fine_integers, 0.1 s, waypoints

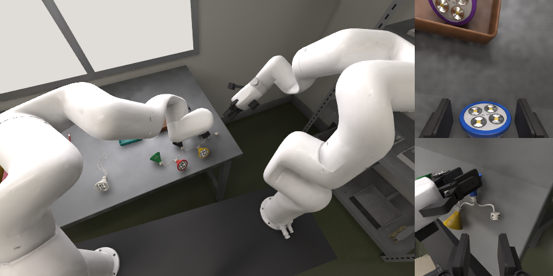R 470 -270 108, -10 71 -70, 30 -65 -70, 29. L 482 -122 39, 54 -5 -84, 28 -93 24, 63. Camera -32 -20 696, 56 -16 -81, -27 -96 0
46963,-26959,10797,-23061,-4111,-380,2891,48175,-12243,3885,28268,5163,8107,6345

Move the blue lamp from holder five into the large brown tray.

46988,-26984,10839,-23060,-4104,-382,2890,48349,-12272,3674,28234,5225,8194,6345
